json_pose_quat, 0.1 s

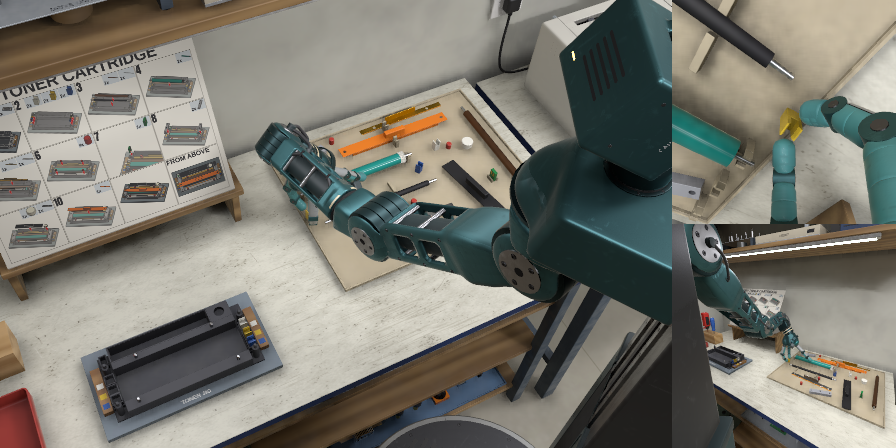R 553 -206 32, 0 0 -100, 41 91 0, 95, tips 0 -122 127, 19 11 152, -19 11 152. Base. Camera 36 581 1252, 30 -51 -80, -85 -53 3
{"arm": {"position": [0.553, -0.206, 0.032], "rotation": [0.002, -0.207, -0.978, -0.001], "gripper": 0.095, "thumb": [0.000, -0.122, 0.127], "index": [0.019, 0.011, 0.152], "middle": [-0.019, 0.011, 0.152]}, "base": [0.000, 0.000, 0.000]}

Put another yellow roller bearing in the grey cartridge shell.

{"arm": {"rotation": [0.001, -0.208, -0.978, -0.001], "thumb": [0.000, -0.123, 0.127], "middle": [-0.020, 0.011, 0.152]}}
